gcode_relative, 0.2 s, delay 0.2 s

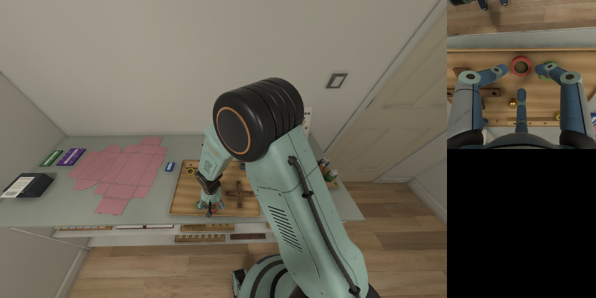R 340 213 63, 1 0 -100, 64 77 0, 53, tips 0 -35 146, 30 18 146, -30 18 146. Base. Head -8 48. Camera 47 199 766, 67 -9 -74, -13 -99 0

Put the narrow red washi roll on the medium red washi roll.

G91 G1 X-0.2 Y0.0 Z-14.6 A0.0 B0.0 C0.0 S53.6
